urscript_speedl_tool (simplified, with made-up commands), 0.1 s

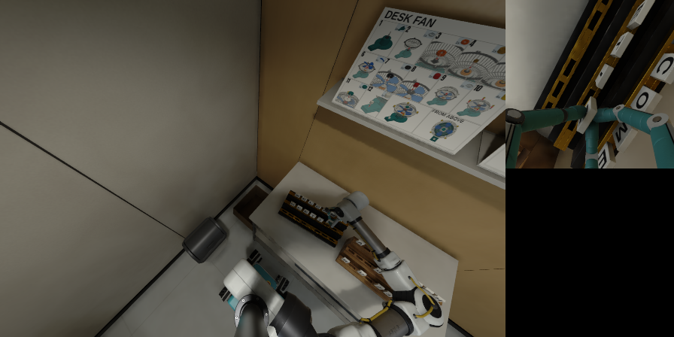R 451 992 292, 0 100 0, 56 0 83, 3, tips 0 -10 198, 3 6 197, -4 6 196. Base. Camera 1127, 0 83 56, 100 0 0

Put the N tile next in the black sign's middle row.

speedl(in_tool([0.000, 0.000, 0.011, 0.00, 0.00, 0.00]), a=5)
rq_move(196)
set_thumb([0.000, 0.000, 0.000])
set_index([0.000, 0.000, 0.000])
set_middle([0.000, 0.000, 0.000])
set_base([0.000, 0.000, 0.00])
